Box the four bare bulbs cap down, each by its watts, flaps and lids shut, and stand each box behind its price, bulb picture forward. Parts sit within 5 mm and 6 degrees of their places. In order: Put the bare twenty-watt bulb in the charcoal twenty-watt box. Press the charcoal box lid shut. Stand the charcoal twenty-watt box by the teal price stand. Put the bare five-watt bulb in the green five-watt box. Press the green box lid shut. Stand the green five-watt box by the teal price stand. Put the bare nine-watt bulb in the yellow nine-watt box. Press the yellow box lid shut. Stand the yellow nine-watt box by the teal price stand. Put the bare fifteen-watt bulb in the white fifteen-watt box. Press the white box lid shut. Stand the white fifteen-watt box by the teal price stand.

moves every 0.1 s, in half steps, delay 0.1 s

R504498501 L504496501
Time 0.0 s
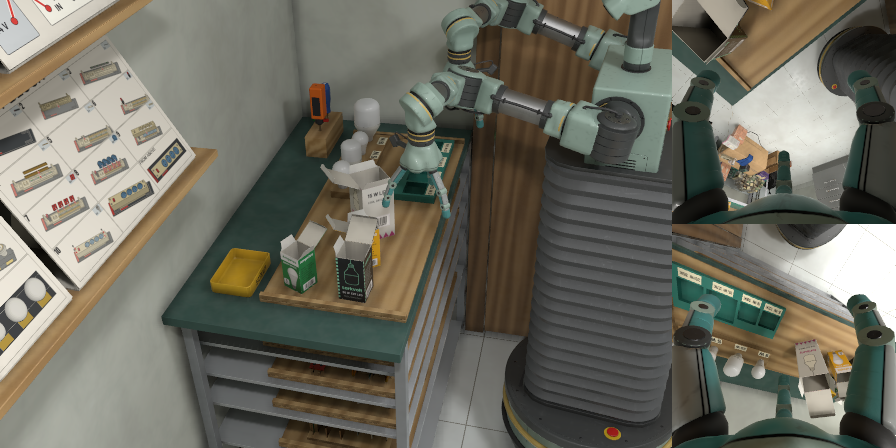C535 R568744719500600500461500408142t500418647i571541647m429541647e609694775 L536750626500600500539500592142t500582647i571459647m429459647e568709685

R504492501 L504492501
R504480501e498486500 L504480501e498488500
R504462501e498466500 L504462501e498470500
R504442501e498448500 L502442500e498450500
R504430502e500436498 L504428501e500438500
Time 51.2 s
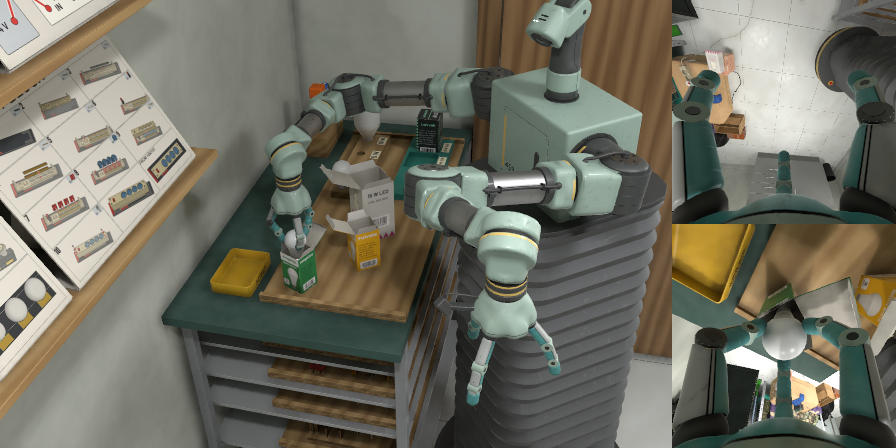C535 R460779632500600500598500480046t500470646i527515646m473516646e498713691 L553726467500600500463500593142t500582647i571459647m429459647e534686531

R504512499
Rt500508498i489494496
hold
R502496500
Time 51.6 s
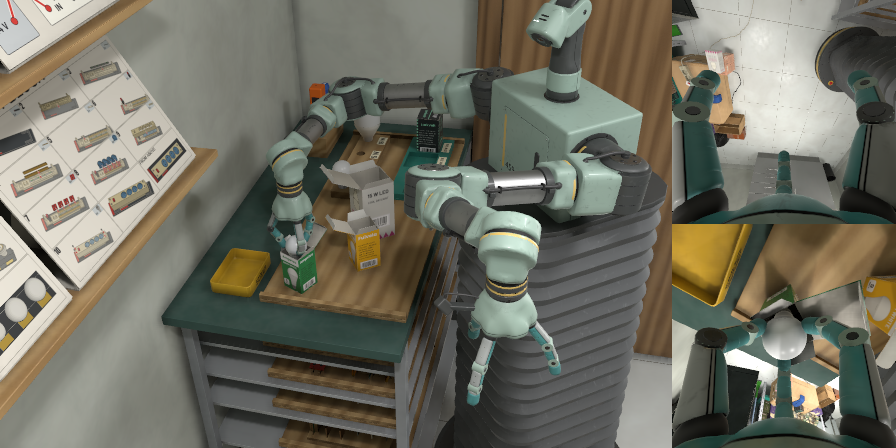C535 R460782632499600500598500480046t500470646i527515646m473516646e498715691 L553726467500600500463500593142t500582647i571459647m429459647e534686531

hold
hold
hold
Ri489495496m509494496
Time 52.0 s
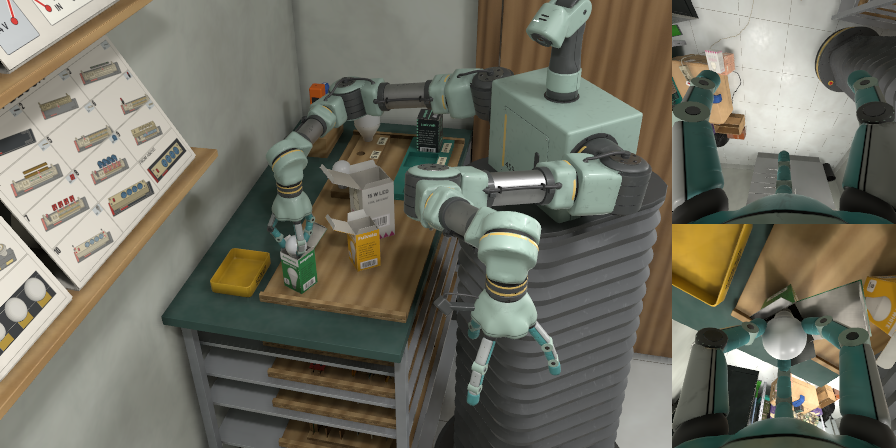C535 R460782632499600500598500480046t500470646i527515646m473516646e498715691 L553726467500600500463500593142t500582647i571459647m429459647e534686531

Rt500504499i494497498m505496498
Rt500501500i499500500m501500500
R504488501t500499500i502500500m499501500
R504472501t500499500
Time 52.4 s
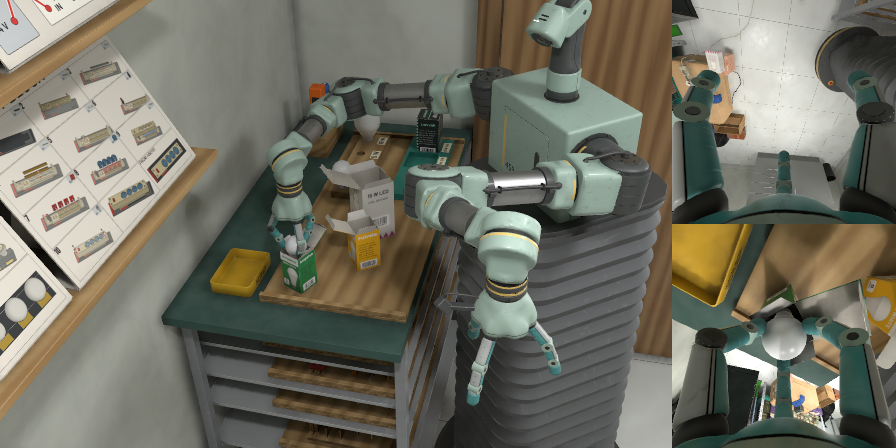C535 R460782632499600500598500480047t500469647i527516646m472515646e498715691 L553726467500600500463500593142t500582647i571459647m429459647e534686531

R511454509498500502500
R523444527493500507500t500499500i501500500m500501500
R538450551486500512500t500498500i501501500m499501500
R550468571480498518500
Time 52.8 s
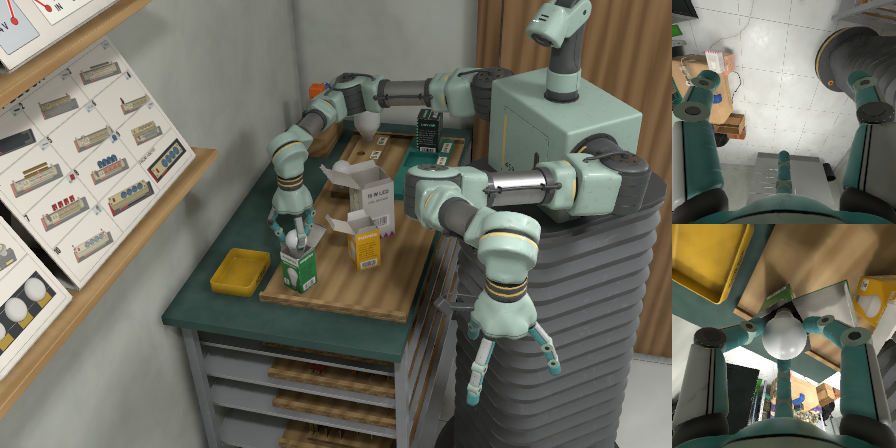C535 R461777633498600499598501480050t500468647i529516646m471517646e499712694 L553726467500600500463500593142t500582647i571459647m429459647e534686531

R555486575477498519500t500498500i501501500
R550500567480500518500
R536504547484500512500m499500501
R521504525i500501500
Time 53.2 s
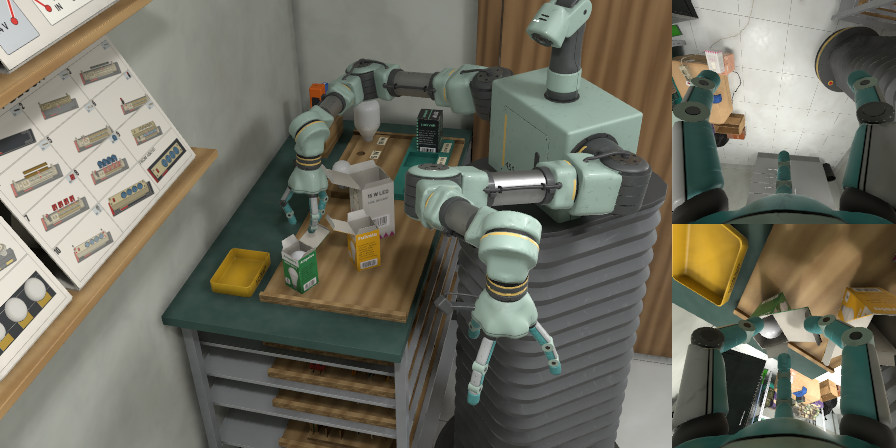C535 R468773644488599488598509480053t500465647i530517646m471517646e511712712 L553726467500600500463500593142t500582647i571459647m429459647e534686531

hold
hold
R504496499
hold
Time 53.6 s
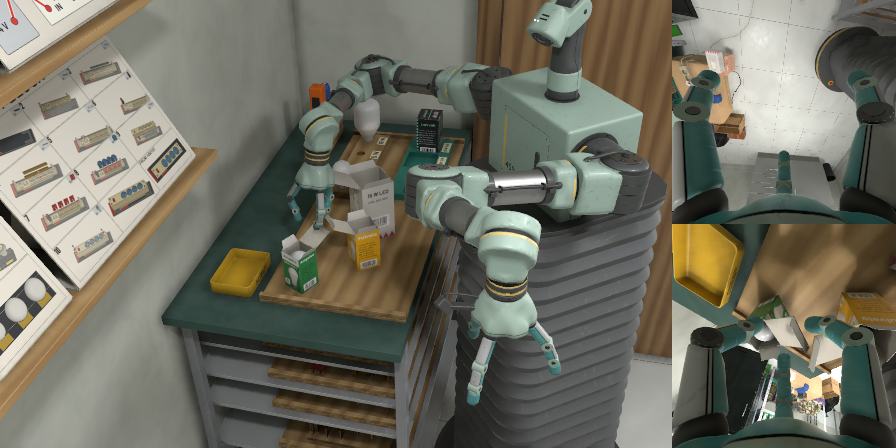C535 R470774647486598484597511480054t500465647i530517646m470517647e515712717 L553726467500600500463500593142t500582647i571459647m429459647e534686531

R504498501
R501506496496500503500
R497516492493502507500
R494528487486504512500
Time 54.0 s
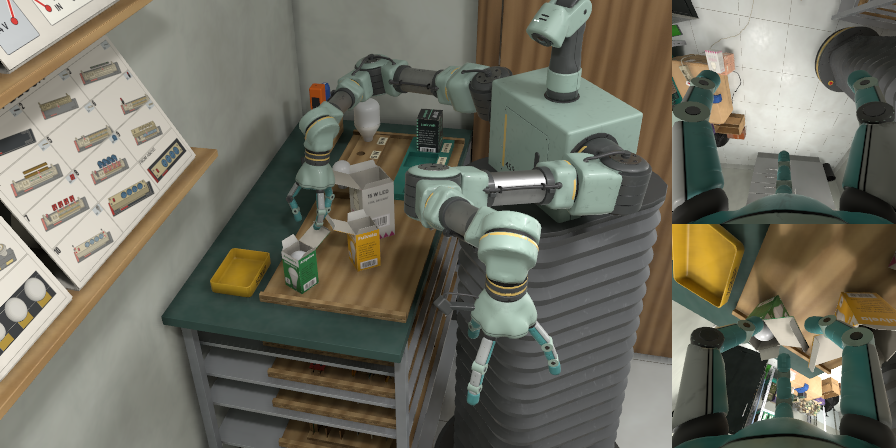C535 R470774647486598483597511480054t500465647i530518646m470517647e515712717 L553726467500600500463500593142t500582647i571459647m429459647e534686531

R490536483484506516500
R490536485482504516500
R492532487484504514500
R495520491
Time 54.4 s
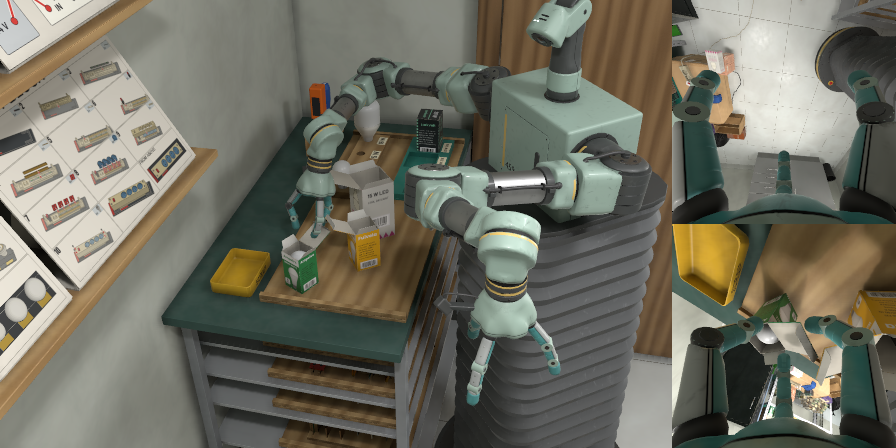C535 R468780644478595476596516477054t500465647i530518646m470517647e517715719 L553726467500600500463500593142t500582647i571459647m429459647e534686531

R499508494t500499500i501501500m499501500
R499490494498500504500
R497476492t500497500i503501500m498502500
R494462485m498501500
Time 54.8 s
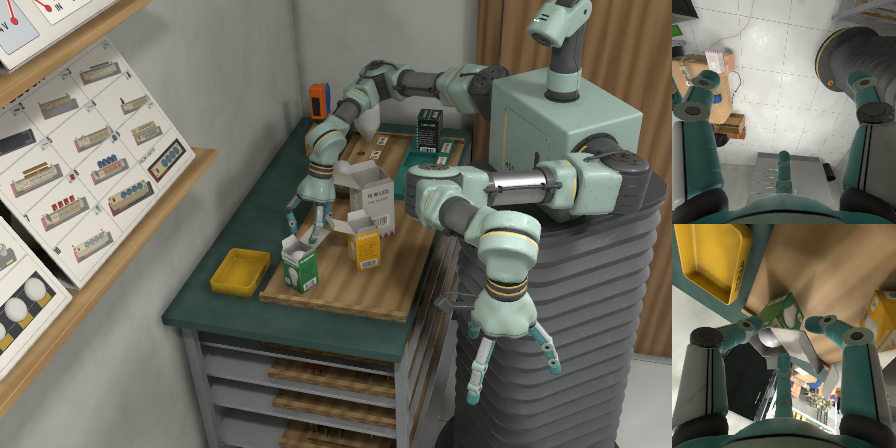C535 R467782643475593472595519475055t500464647i531518647m469518647e518717719 L553726467500600500463500593142t500582647i571459647m429459647e534686531

R495456479t500498500i502501500m498501500
R494456471507500495500t500497500i503502500m497502500
R490460465514500488500m497501500
R487468458521500480500t500495500i504502500m496502500
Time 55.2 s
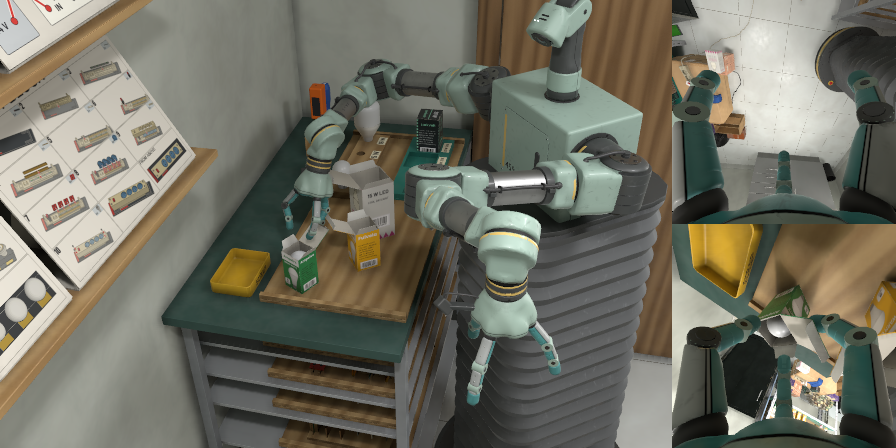C535 R466777641474593472595519475061t500461647i534519647m467519647e516716718 L553726467500600500463500593142t500582647i571459647m429459647e534686531

R481476455525500477500t500497500i502501500
R477484455527500475500t500495500i504503500m495503500
R476490455530500474500t500498500i503502500m497502500
R473498456530500474500t500495500i505503500m495503500
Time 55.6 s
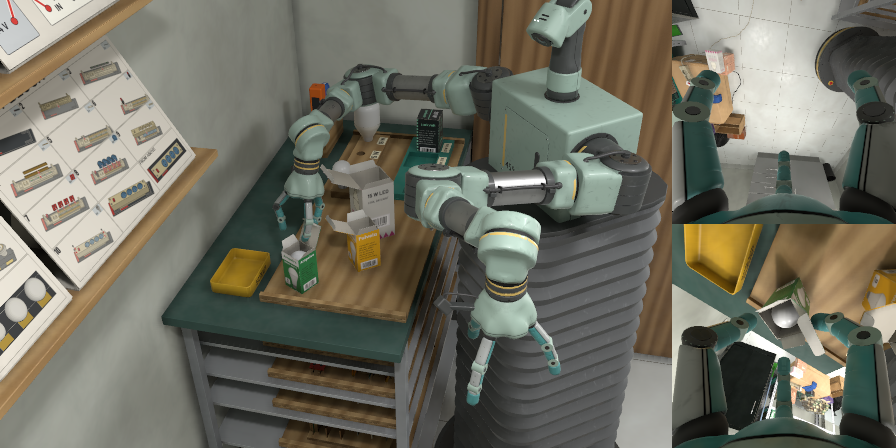C535 R463773634485598484597511477070t500457647i537521647m463521647e506714706 L553726467500600500463500593142t500582647i571459647m429459647e534686531

R473504458530500474500t500497500i503501500m498501500
R473510462527500475500t500495500i504502500m496502500
R476510469525500479500
R493506489520500484500t500495500i505503500m495503500
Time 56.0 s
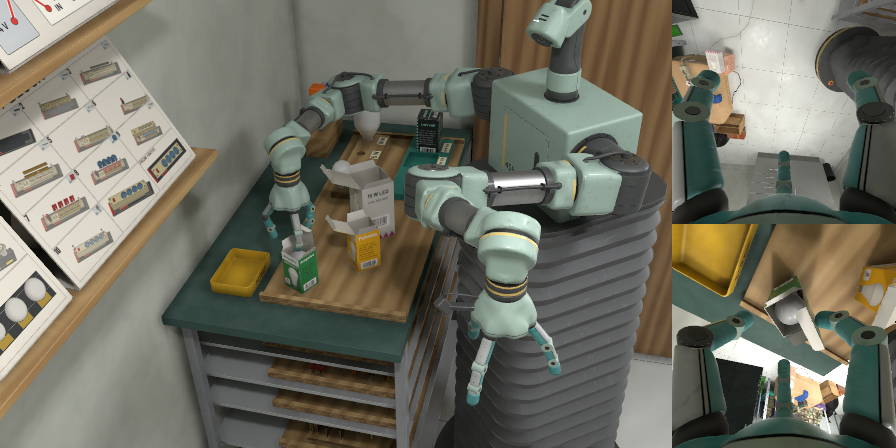C535 R459774628500600500598499478079t500452647i541524647m459524647e497711688 L553726467500600500463500593142t500582647i571459647m429459647e534686531

R515502512513500490500t500497500i503502500m497502500
R530500530509500493500t500494500i505503500m494503500
R539500541t500497500i503502500m497502500
R539506541507500495500t500494500i506504500m494503500
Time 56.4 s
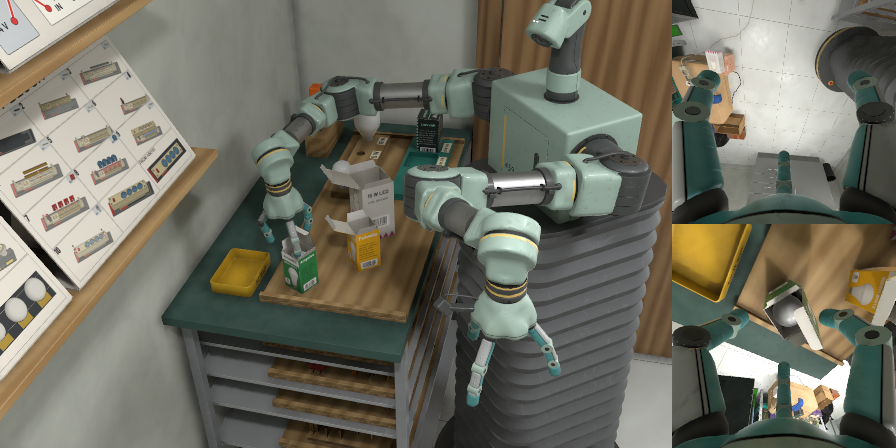C535 R459775628508599509597494478090t500447647i546526647m454526647e494709682 L553726467500600500463500593142t500582647i571459647m429459647e534686531

R537514539507500493500t500497500i503502500m497502500
R531526528509500491500t500494500i505503500m495503500
R522532521511500489500
R515526512
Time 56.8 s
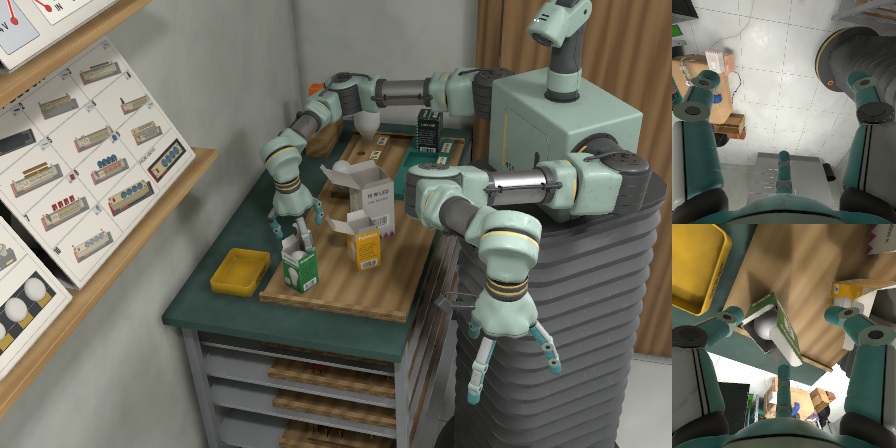C535 R464777635512599512597491477101t500441647i551529647m449529647e496710686 L553726467500600500463500593142t500582647i571459647m429459647e534686531

R509514505507500495500t500504500i497498500m502499500
R506502503504500497500t500506500
R502496498507500495500t500504500i498499500m501499500
R500492498507500493500t500503500i496498500m503498500
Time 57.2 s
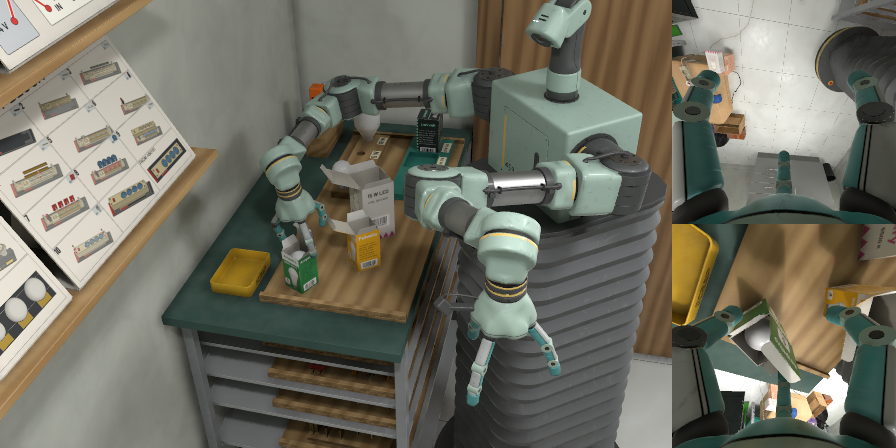C535 R466781636515597517597489477101t500442647i550529647m449530647e495711685 L553726467500600500463500593142t500582647i571459647m429459647e534686531

R501492496509500493500t500505500i493496500m507496500
R499492496509500493500t500509500i490494500m510495500
R501492496509500491500t500508500i494496500m510495500
R499494494511500489500t500506500i491495500m510494500
